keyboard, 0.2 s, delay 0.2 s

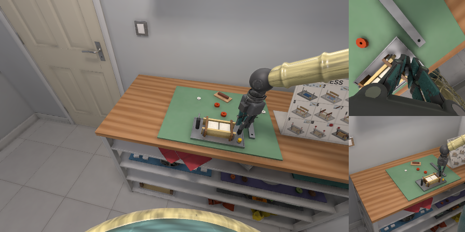R 320 536 499, 0 100 0, 29 0 -96, 15. Base. Camera 640, 0 70 72, 100 0 0

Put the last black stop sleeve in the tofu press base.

> f3 w1 x15
